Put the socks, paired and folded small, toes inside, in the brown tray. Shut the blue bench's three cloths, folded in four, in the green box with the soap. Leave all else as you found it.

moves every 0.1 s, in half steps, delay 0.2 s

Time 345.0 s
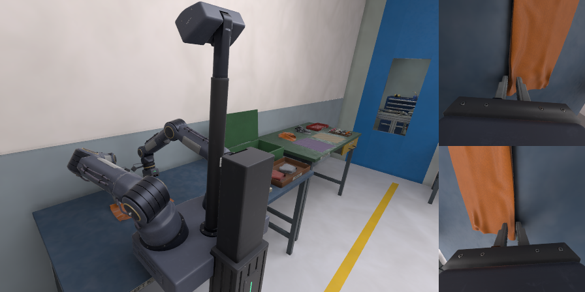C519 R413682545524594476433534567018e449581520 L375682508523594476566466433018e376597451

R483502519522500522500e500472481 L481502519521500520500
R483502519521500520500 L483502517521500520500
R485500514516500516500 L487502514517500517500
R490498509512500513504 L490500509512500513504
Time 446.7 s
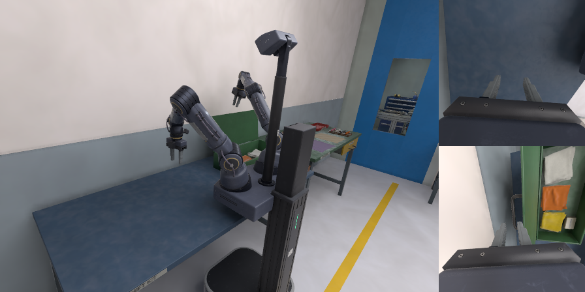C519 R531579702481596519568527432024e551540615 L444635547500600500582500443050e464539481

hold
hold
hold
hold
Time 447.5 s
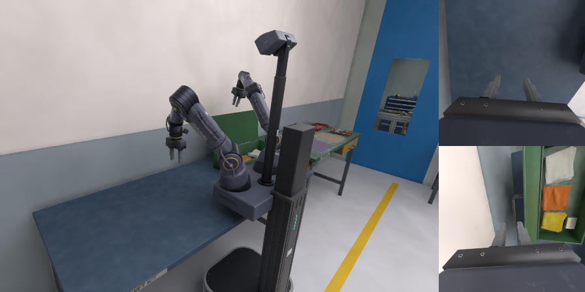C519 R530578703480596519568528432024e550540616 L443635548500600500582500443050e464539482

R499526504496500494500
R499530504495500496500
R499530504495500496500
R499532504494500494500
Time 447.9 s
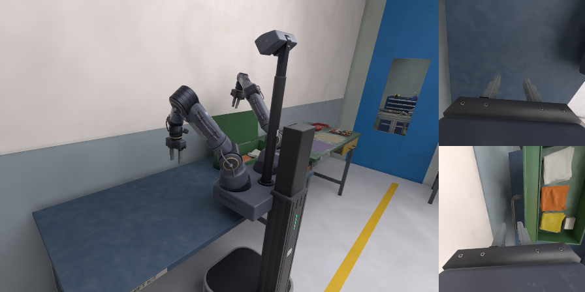C519 R530583704484597517569523431024e549543618 L443635548500600500582500443050e464539482

R498532506494500494500
R498530506494500494500
R499526502496500494500
R500520500497500497500
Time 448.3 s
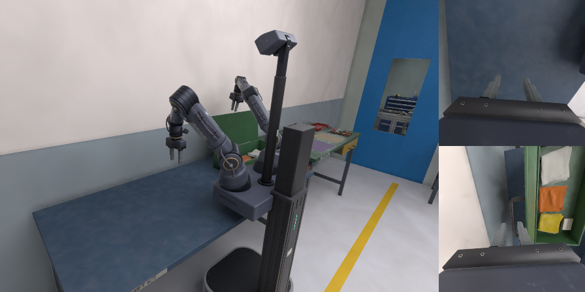C519 R529590705487598512570518431024e547547621 L443635548500600500582500443050e464539482

R500514500497500497500
R502508501
hold
hold
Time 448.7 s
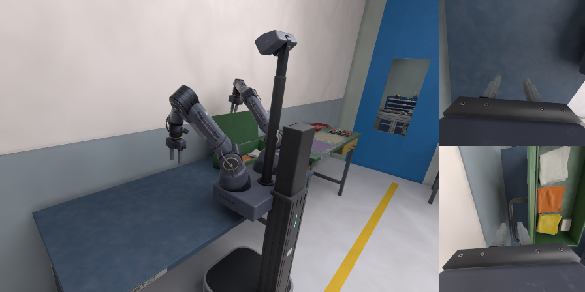C519 R529594706491599509570513430024e546550624 L443635548500600500582500443050e464539482

hold
R501498498
hold
R500498500
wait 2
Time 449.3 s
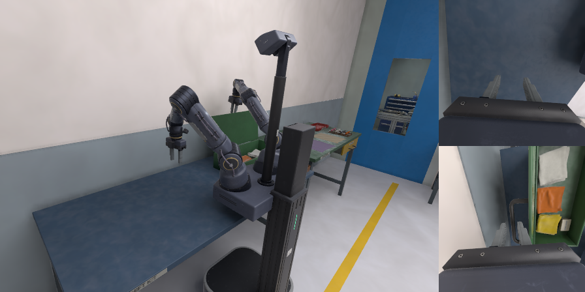C519 R528595706491599509570513430024e546550624 L443635548500600500582500443050e464539482

hold
R501514498
R500528500
R497538501
R499536502
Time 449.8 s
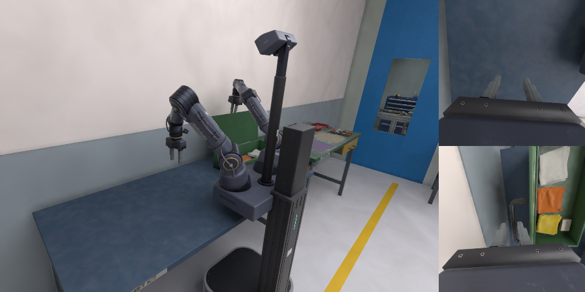C519 R528595706491599509570513430024e546550624 L443635548500600500582500443050e464539482

R500530500
R500520500
R501510498
hold
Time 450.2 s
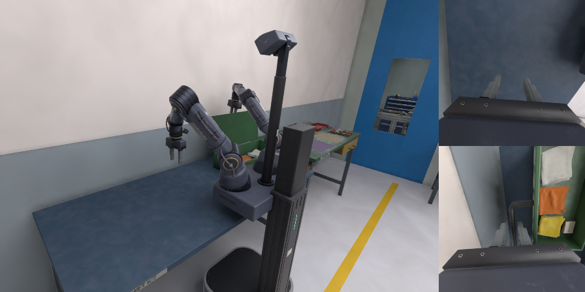C519 R528603707491599509570513430024e544551624 L443635548500600500582500443050e464539482

hold
R503498499500500500491
hold
hold
hold
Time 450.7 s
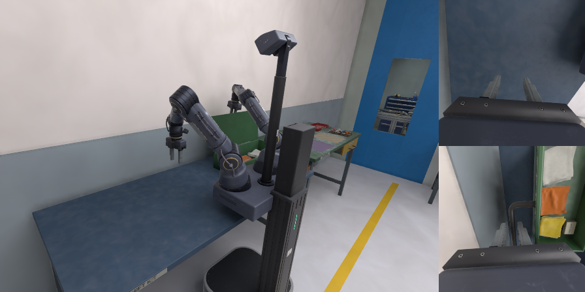C519 R528605707491599509570513430024e543552624 L443635548500600500582500443050e464539482

hold
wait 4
R503498497
R509494493501500503500e495494490
R515492486503500503500e497484480
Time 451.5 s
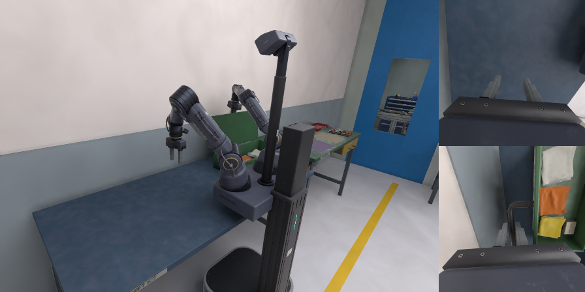C519 R528605707491599509570513430015e543552624 L443635548500600500582500443050e464539482

R521488478504500506500e500472468
R526488473504500506500e506468464
R532488469506500506500
R535488466506500506500
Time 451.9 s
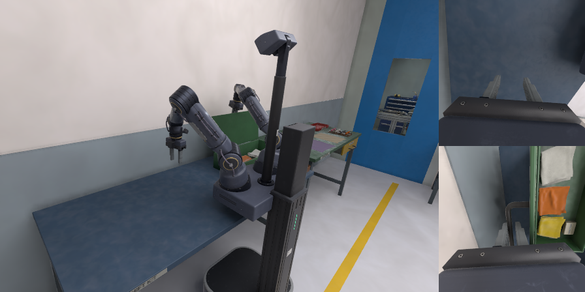C519 R530603704488599511570516430015e543548620 L443635548500600500582500443050e464539482

R536490464506500506500
R539492463506500506500
R539494463506500506500
R541496461506500506500
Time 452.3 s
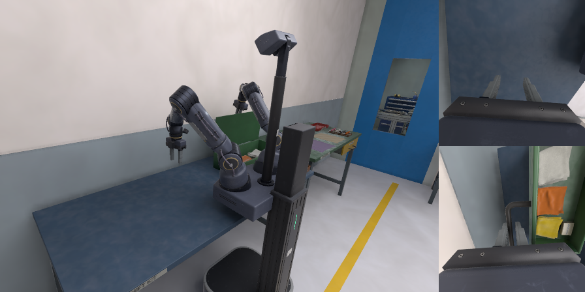C519 R537601697483597516569523431015e546539611 L443635548500600500582500443050e464539482

R539498461508500507500
R542502460508500507500
R542504460506500506500e536472458
R542508460506500508500e537474460
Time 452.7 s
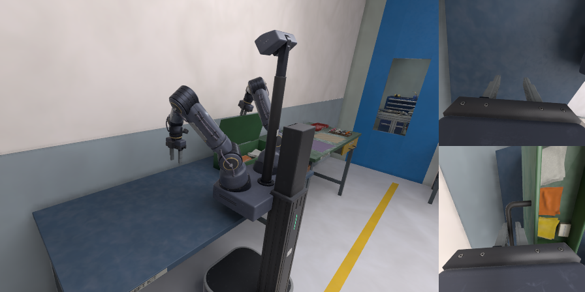C519 R544600690479595521568530433015e553531601 L443635548500600500582500443050e464539482

R542510460507500509500
R541512461508500507500
R541516461508500507500
R539520463507500509500
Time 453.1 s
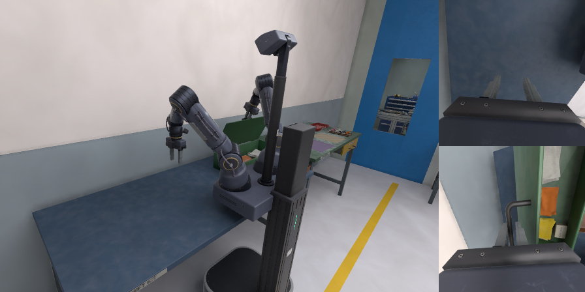C519 R553602681473592527566538435015e562525592 L443635548500600500582500443050e463539482

R539522463507500509500
R539524463508500507500
R536528464508500507500
R535530466507500509500
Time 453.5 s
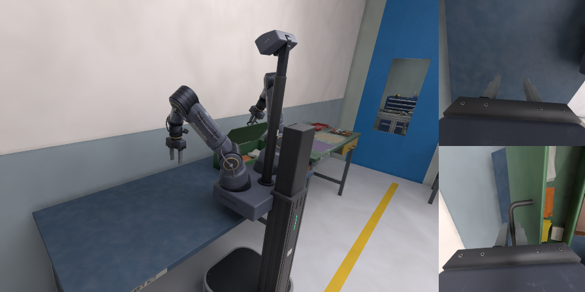C519 R561607674468589532563546437015e572522585 L443635548500600500582500443050e463539482

R535534466507500509500
R532534469506500506500
R530538470506500506500
R529538472508500507500
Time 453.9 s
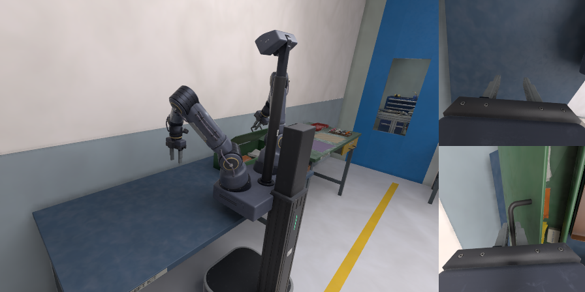C519 R567613668463585537560552440015e579520581 L443635548500600500582500443050e463539482

R526538473509500510500e520502509
R523536476511500510500e517502517
R519532481509500510500e521502520
R517530483509500510500e526504524
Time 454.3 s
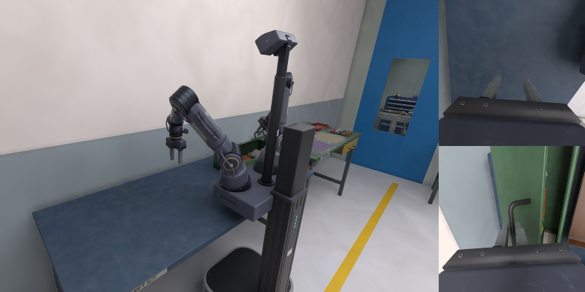C519 R573622661457580542557560443015e585520581 L443635548500600500582500443050e463540482

R515528486507500509500e526506524
R512522489506500506500e524506523
R509518493507500505500e521504518
R506512494505500504500e519504513
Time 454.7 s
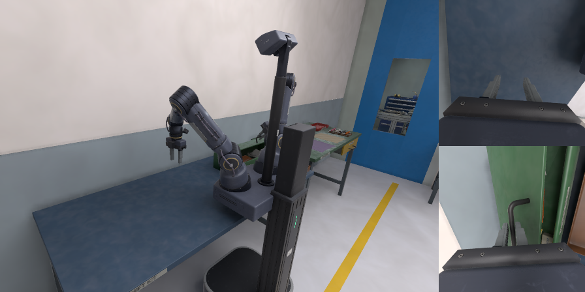C519 R576628658452574547552567447015e590521586 L443635548500600500582500443050e463540482

Re510502508
hold
hold
R501498498
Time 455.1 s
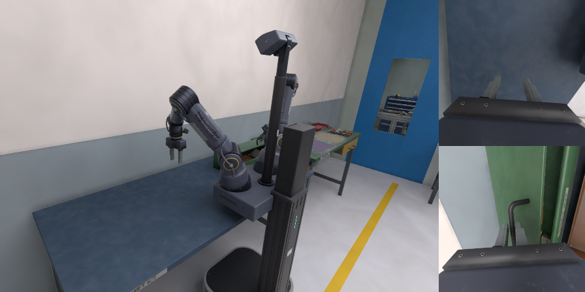C519 R577630657451572549551569449015e594522589 L443635548500600500582500443050e463539482

R501500498
R503504497502500501500
R504508495503500503500
R506516494504500506500
R508522490506500506500
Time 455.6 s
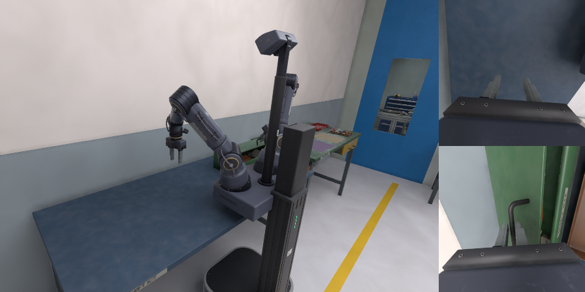C519 R577631657451572550551570449015e595522589 L443635548500600500582500443050e463539482

R510526491508500507500
R510526491507500509500
R509526493507500509500e586532513
R509526493508500507500
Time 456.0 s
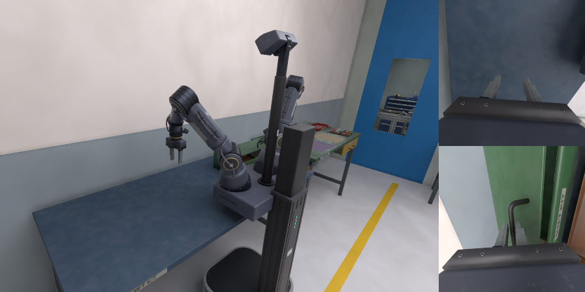C519 R579635656448568552548574452015e605524593 L443635548500600500582500443050e463539482

R506524494506500506500
R504522495504500506500
R504518495505500504500e561536500
R501516496505500504500e556536496
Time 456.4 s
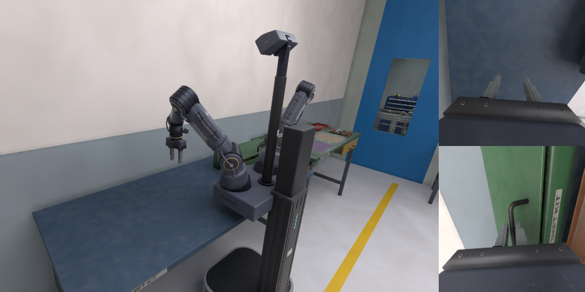C519 R580642654444561556543579456015e622532595 L443635548500600500582500443050e463539482

R501510496e541528497
R501508496503498503500e525518500
R501506498e518514502
R501504498501500503500
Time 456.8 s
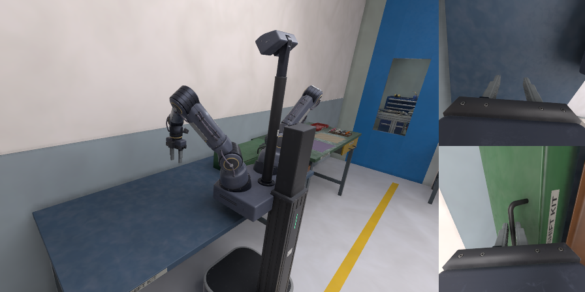C519 R581645654443558557541581459015e634539595 L443635548500600500582500443050e463540482

hold
hold
hold
R501500498500500500506
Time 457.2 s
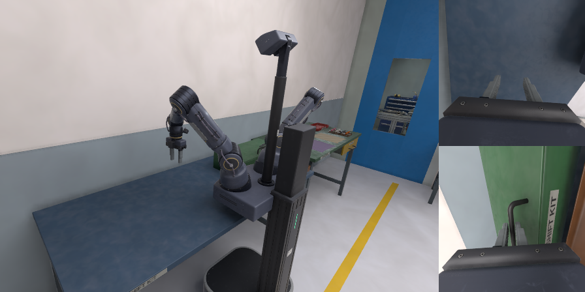C519 R581646654442557558540582460015e637541595 L443635548500600500582500443050e463539482

hold
hold
hold
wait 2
R501498498500500500505
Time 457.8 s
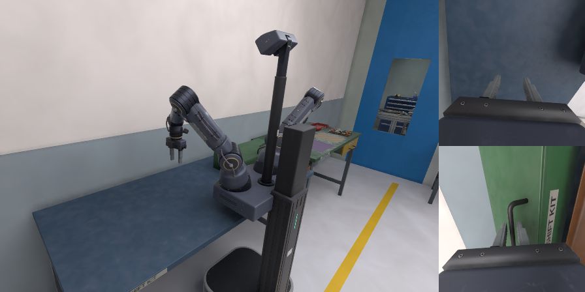C519 R581646654442557558540582460021e637541595 L443635548500600500582500443050e463539482

hold
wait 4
R503498497
R509494493
R515490486
